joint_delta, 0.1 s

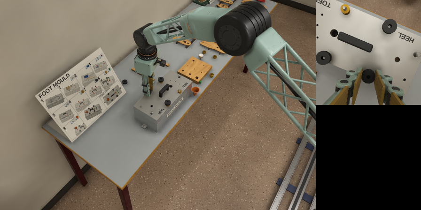R joints 10 60 66 0 53 156, 1006 -169 149, 0 0 -100, -25 97 0, 30. Torso joints 204. Base. Camera 428 548 1187, 36 -50 -79, -81 -59 1

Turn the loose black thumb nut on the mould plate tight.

R500500500500500602490 B500500500
